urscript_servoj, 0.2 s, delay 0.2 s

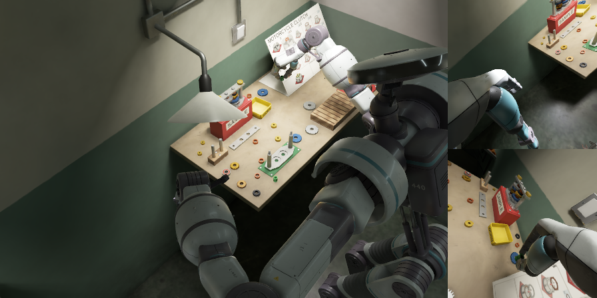R joints 49 28 8 97 53 -90 -51, 759 -399 142, 23 -6 -97, 63 77 10, 3, tips 21 41 153, 24 74 155, 9 55 79. L joints 69 105 -53 134 84 -57 26, 443 450 234, -25 4 -97, -95 17 25, 119, tips 22 14 152, 30 -130 154, 6 -130 154. Torso joints 478. Base. Camera -227 933 1428, 50 -47 -73, -73 -68 -6
servoj([0.8603, 0.4891, 0.1388, 1.6859, 0.9318, -1.5637, -0.8819]) # right
rq_move(248) # right
set_thumb([0.021, 0.041, 0.153]) # right
set_index([0.024, 0.074, 0.155]) # right
set_middle([0.009, 0.055, 0.079]) # right
servoj([1.2074, 1.8378, -0.9282, 2.3411, 1.4611, -1.0031, 0.4458]) # left
rq_move(0) # left
set_thumb([0.022, 0.014, 0.152]) # left
set_index([0.030, -0.130, 0.154]) # left
set_middle([0.006, -0.130, 0.154]) # left
set_torso([0.478])
set_base([0.000, 0.000, 0.0000])

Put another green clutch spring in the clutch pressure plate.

servoj([0.7018, 0.5463, 0.3471, 1.7928, 0.9599, -1.5577, -0.8247]) # right
rq_move(255) # right
set_thumb([0.022, 0.050, 0.151]) # right
set_index([0.025, 0.067, 0.152]) # right
servoj([1.2069, 1.8365, -0.9269, 2.3412, 1.4597, -1.0059, 0.4467]) # left
